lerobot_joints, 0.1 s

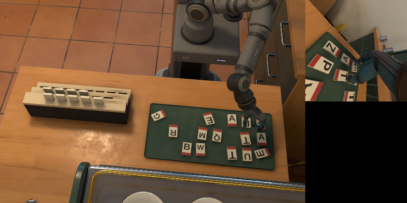R joints -74 58 -71 105 -75 -59 63, 510 227 75, 26 -10 -96, 33 94 -1, 24, tips 12 13 105, 12 65 106, 5 36 62. Torso joints 520. Base. Camera 1171 -79 1334, -51 -6 -86, -10 99 -1
{"j1.pos": -73.8, "j2.pos": 57.6, "j3.pos": -70.7, "j4.pos": 105.2, "j5.pos": -74.8, "j6.pos": -58.9, "j7.pos": 63.0, "grip.pos": 30, "thumb_x.pos": 12.2, "thumb_y.pos": 13.4, "thumb_z.pos": 104.8, "index_x.pos": 12.5, "index_y.pos": 64.6, "index_z.pos": 105.6, "middle_x.pos": 5.1, "middle_y.pos": 36.2, "middle_z.pos": 62.3, "t1.pos": 519.9, "forward.pos": 0.0, "left.pos": 0.0, "turn_left.pos": 0.0}

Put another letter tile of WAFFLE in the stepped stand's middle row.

{"j1.pos": -70.0, "j2.pos": 60.8, "j3.pos": -66.0, "j4.pos": 98.3, "j5.pos": -70.7, "j6.pos": -62.4, "j7.pos": 47.4, "grip.pos": 31, "thumb_x.pos": 12.3, "thumb_y.pos": 12.8, "thumb_z.pos": 104.8, "index_x.pos": 12.4, "index_y.pos": 64.5, "index_z.pos": 105.6, "middle_x.pos": 4.8, "middle_y.pos": 36.4, "middle_z.pos": 62.0, "t1.pos": 519.9, "forward.pos": 0.1, "left.pos": 0.1, "turn_left.pos": 0.0}
